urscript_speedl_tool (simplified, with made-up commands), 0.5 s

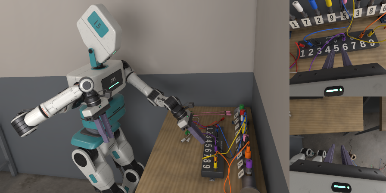R -230 610 1025, 22 97 -11, -45 0 -89, 27. L 219 784 1205, 57 80 -17, -28 -1 -96, 27. Base. Camera 1659, -4 39 92, 99 11 0

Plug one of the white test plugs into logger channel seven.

right: speedl(in_tool([0.000, 0.000, 0.000, 0.00, 0.00, 0.00]), a=5)
right: rq_move(202)
left: speedl(in_tool([-0.077, -0.083, -0.060, 0.29, -0.88, -0.74]), a=5)
left: rq_move(201)
set_base([0.000, 0.000, 0.000])
